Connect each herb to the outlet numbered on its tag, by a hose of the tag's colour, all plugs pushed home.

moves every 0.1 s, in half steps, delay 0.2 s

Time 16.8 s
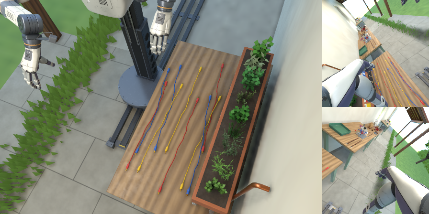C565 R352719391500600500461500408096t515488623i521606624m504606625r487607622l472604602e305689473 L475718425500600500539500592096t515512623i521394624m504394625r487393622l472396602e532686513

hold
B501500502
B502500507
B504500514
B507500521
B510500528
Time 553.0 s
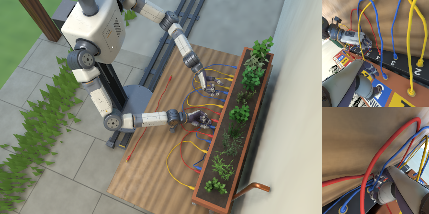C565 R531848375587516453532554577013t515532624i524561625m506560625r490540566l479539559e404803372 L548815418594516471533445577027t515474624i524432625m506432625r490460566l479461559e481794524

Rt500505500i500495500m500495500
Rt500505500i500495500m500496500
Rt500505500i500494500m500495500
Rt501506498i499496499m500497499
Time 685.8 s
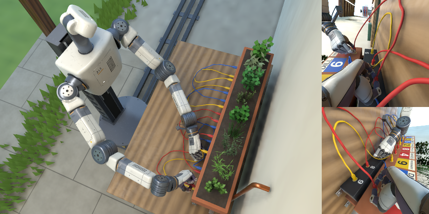C565 R504825289561569460536521591003t518534607i519558608m506545562r490543556l478542551e401793326 L520850331560568458539521590002t519466607i518442609m506455563r490458556l478459551e473811448

R504502498t502522486i504478483 L507500501t503471478r500499500
R503502500t500508496i501491495 L504500501t502479485i505521485m500501503r500501502l500501501
Rt500499500i500501500 L503500500t500494496i501504495m500502507r500502506l501501503
R503500500t500497500i500503500 Lt499507500i499491499m500501507r500502509l501502507
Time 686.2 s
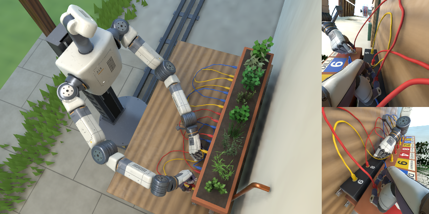C565 R504825290561569460536521591003t518534607i519558608m506545562r490543556l478542551e401794326 L520850331560568458539521590002t519466608i518442609m506455563r490457556l478459551e473812448

R501500499t500495500i500505500 Lt499510501i499489499m500500505l500501505
R500500500t499489501i499512499m500499505r500498503l501499503 L501498501t499511502i499488500r500500504l500501504
R497498503t500493501i499509500m500499506r500499503l500499503 L500496503t499505499i499495500m500500505r500500502l500500504
R485484511t500497499i499505500m500500506r500498506l500499504 L488484513t500500498i500499500m500500504l501500504
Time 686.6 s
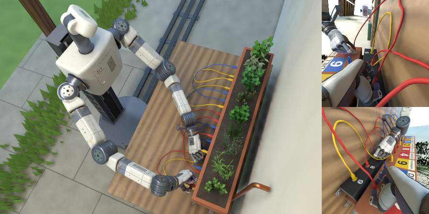C565 R504825290561569460536521591009t518529607i519562608m506545563r490543556l478542551e400794326 L520850331561568459538521590013t518473608i517433608m506456570r490460564l478461557e473812448

R473470518t500501499m500500506r500499504l500500503 L476472524i500501500l501500504e516514539
R466462523m500500505l500500503 L470464530i500501500
R469464523m500499504r500500502 L472464528
R480478514t500501500m500500502r500500502 L483478519
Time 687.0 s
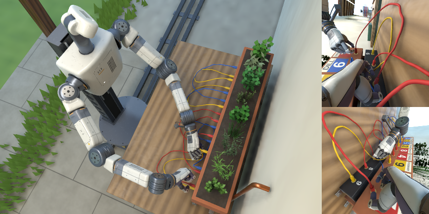C565 R500820293561569460536521591017t517524607i517569608m506544572r490541562l478540556e394796323 L516846335560569459538521590016t517475606i517431607m506456574r490460566l479461561e475815455

Rr500500502l501500501
R501502499r500500502
Ll500500499
Rl500499501
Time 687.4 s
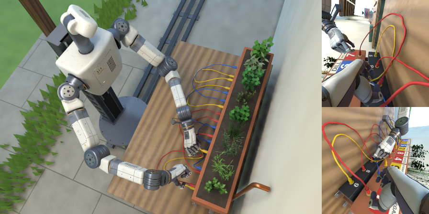C565 R497817294561569460536521591016t517525607i517569608m506544574r490541565l478540558e391797322 L514843337560569459538521590016t518475606i517431607m506456574r490460566l479461562e476816458

Ll500500498
Lt500502504i500496506m500500504
Rl501499501 Lt500512514i500485515m499496522
R500500500 Lt501525517i502472516m498473543
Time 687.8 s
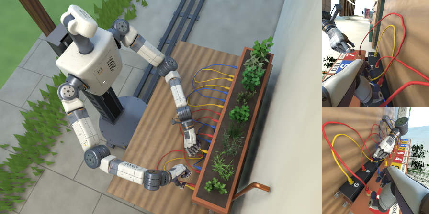C565 R497817294561569460536521591016t517525607i517569608m506544574r490541565l478540559e391796322 L514843338560569459538521590016t517475606i517431608m506456574r490460566l479461561e476816458

Lt501532512i503472510m499448544
Lt498524504i506481502m500445527
Lt497512499i505491499m502463507
Lt497505499m502483500
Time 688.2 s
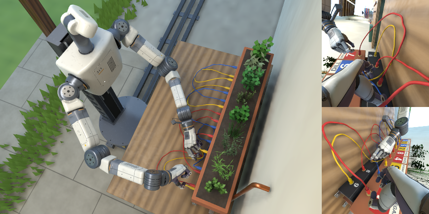C565 R497817294561569460536521591016t517526607i517569608m506544574r490541566l479539560e391796322 L514843338560569459538521590089t518507624i520397625m505410626r490460566l479461560e476816458

Lm501494499
Li501500500
hold
Rt500497504i499503506m500500505
Rt500488513i500515515m499504522
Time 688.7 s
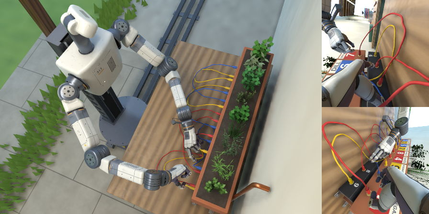C565 R497817294561569460536521591016t517526607i517569608m506544574r490541566l479539560e391797322 L514843337560569459538521590096t515512623i524394624m506394625r490460566l479461560e476816458

Rt500475517i503528516m498527543
Rt500469512i506529509m500552544
Rt499475503i506520501m501555526
Rt498487499i504509499m502537507
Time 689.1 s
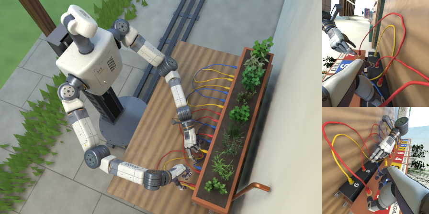C565 R497817294561569460536521591052t517507623i518592625m504557610r490541566l479539560e391797322 L514843337560569459538521590096t515512623i524394624m506394625r490460566l479461560e476816458

Rt498495499m501517500
hold
Rm500502500
Rt500506501i500494501m500494500 Lt500490501i500505501m500506500
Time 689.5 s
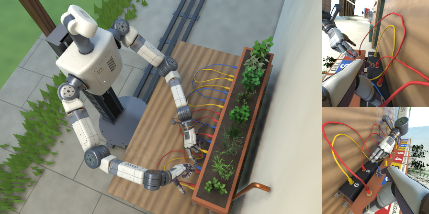C565 R497817294561569460536521591096t515488623i523605625m506606625r490541566l479539560e391797322 L514843337560569459538521590096t515512623i524394624m506394625r490460566l479461560e476816458

R500500500497498497500t500511501i500488501m500488500 L499500499504502493500t500484501i500511501m500512500
R499500499491496495500t500515501m500488500 L497500497506502487500t500485501i500513501m500512500
R496502499487496491500t500513500m500488500 L496498496510502482500t500488500i500511500m500512500
R496502499485496489500t500512500i501494499m500488500 L496498499513502479500t500486500i500511500m500512500
